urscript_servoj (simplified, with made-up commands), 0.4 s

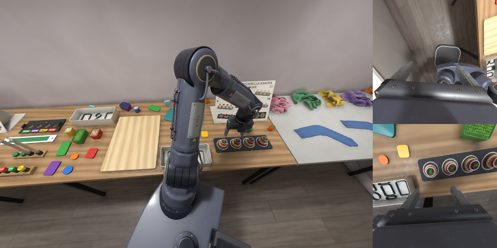R joints 73 11 -59 108 29 53 -76, -123 -522 946, 0 0 -100, -93 -36 0, 80. L joints 68 -13 66 81 -8 103 -5, 334 270 1249, 0 0 -100, 0 -100 0, 110. Torso joints 517. Base. Head -70 52. Camera -4 -72 1524, 21 -58 -79, -94 -34 0
right: servoj([1.2725, 0.2001, -1.0246, 1.8880, 0.5032, 0.9293, -1.3224])
right: rq_move(69)
left: servoj([1.1898, -0.2340, 1.1488, 1.4202, -0.1408, 1.7993, -0.0830])
left: rq_move(0)
set_torso([0.517])
set_base([0.000, 0.000, 0.0000])
set_head([-1.2243, 0.9068])

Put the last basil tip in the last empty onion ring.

right: servoj([1.3027, 0.1391, -1.0650, 1.8549, 0.4385, 1.0071, -1.3417])
set_base([0.000, 0.000, 0.0001])
set_head([-1.2223, 0.9057])
